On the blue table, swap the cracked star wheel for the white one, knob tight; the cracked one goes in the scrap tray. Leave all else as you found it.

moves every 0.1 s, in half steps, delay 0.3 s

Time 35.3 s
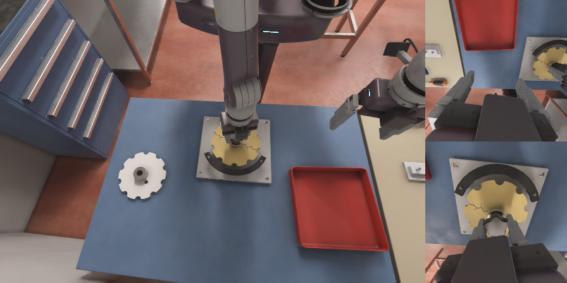C566 R509640312500600500404500472046e498521342 L574602298500600501403500525094e570490342

R499498504499396501500
R499498504499398501500
R499498504499396501500
R499498504500396500500
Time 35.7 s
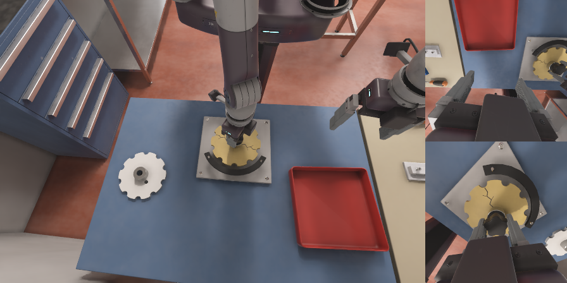C566 R509640312500600500453500412046e498521342 L574602298500600501403500525094e570490342

R499498504500396500500
R499498504499398499500
R499498504499398499500
R499498504499396499500
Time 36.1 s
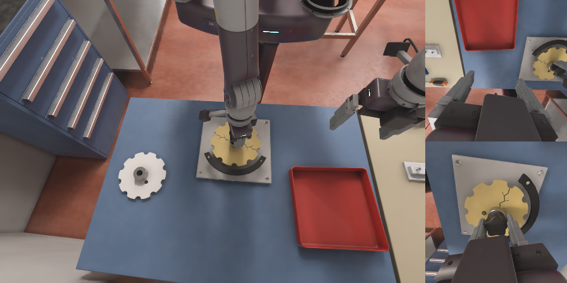C566 R509640312500600501530501405046e498521342 L574602298500600501403500525094e570490342

R499498504499396499500
R499498504499396499500
R499498504500404500500
R499498504500440500500
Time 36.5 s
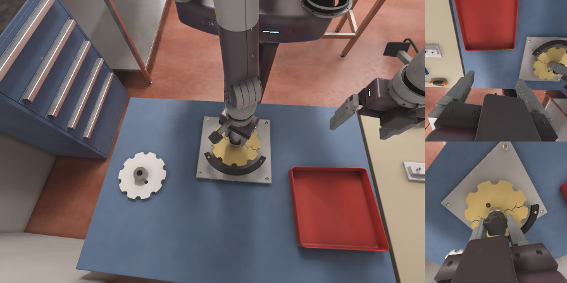C566 R509640311500600500593500464046e498521342 L574602298500600501403500525094e570490342

hold
hold
hold
R499498504499544499514
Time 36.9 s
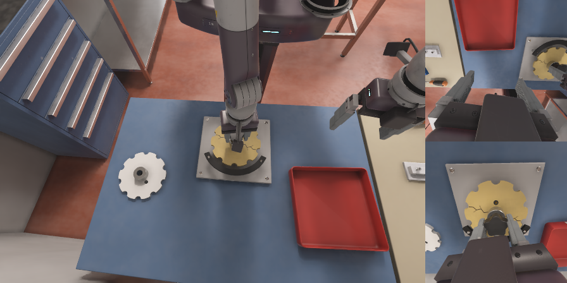C566 R509640311500600500600500509046e498521343 L574602298500600501403500525094e570490342

R499498504499588499512
R499498504500604500500
R499498501500606500500
R500498500500604500500
